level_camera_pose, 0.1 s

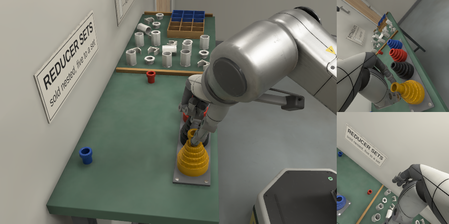R 88 154 783, 0 100 0, -100 0 2, 104, tips 9 -10 133, 25 112 135, 7 113 135, -11 113 131. L 48 375 428, -28 96 -2, 6 0 -100, 9, tips 16 -33 134, 18 -69 135, 7 -48 68, -11 -47 61. Camera 469, 0 61 79, 100 0 0
R522539446500600500400500502104t500500500i500500500m500500500r500500500 L512594357472596498506500400009t500500500i500500500m500500500r500500500

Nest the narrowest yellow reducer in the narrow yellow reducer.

L512596357472596501497500400000t504482494i502518494m500501501r500501500
